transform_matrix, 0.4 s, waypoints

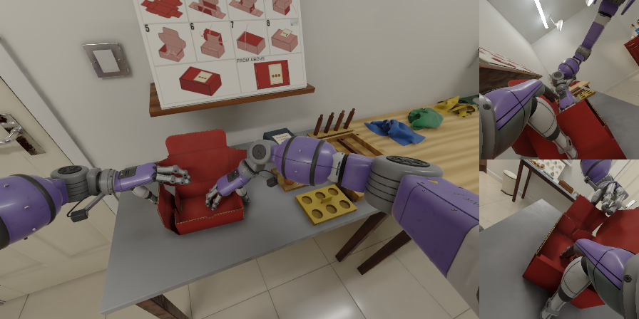R 516 -84 12, 1 1 -100, 5 100 1, 96, tips 15 -13 123, 20 105 124, 4 118 122, -13 107 121. L 522 76 121, -2 -64 -77, -6 77 -63, 96, tips 15 12 123, 23 -105 125, 7 -106 125, -10 -40 66. Base. Head -15 42. Camera 161 -22 531, 72 -19 -67, -26 -97 0
right matrix: -0.999 0.046 0.009 0.516 0.047 0.999 0.014 -0.084 -0.009 0.015 -1.000 0.012; gripper: 0.096; thumb: 0.015 -0.013 0.123; index: 0.020 0.105 0.124; middle: 0.004 0.118 0.122; ring: -0.013 0.107 0.121
left matrix: -0.998 -0.058 -0.017 0.522 -0.034 0.771 -0.636 0.076 0.050 -0.635 -0.771 0.121; gripper: 0.096; thumb: 0.015 0.012 0.123; index: 0.023 -0.105 0.125; middle: 0.007 -0.106 0.125; ring: -0.010 -0.040 0.066
base: 0.000 0.000 0.000
head: -0.262 0.732

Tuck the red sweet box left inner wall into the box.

right matrix: -0.999 0.045 -0.003 0.513 0.045 0.998 -0.035 -0.086 0.002 -0.035 -0.999 -0.002; gripper: 0.091; thumb: 0.015 -0.012 0.123; index: 0.022 0.105 0.124; middle: 0.003 0.095 0.127
left matrix: -0.998 -0.055 -0.026 0.523 -0.033 0.848 -0.528 0.053 0.052 -0.526 -0.849 0.124; gripper: 0.095; thumb: 0.016 0.010 0.124; index: 0.023 -0.106 0.124
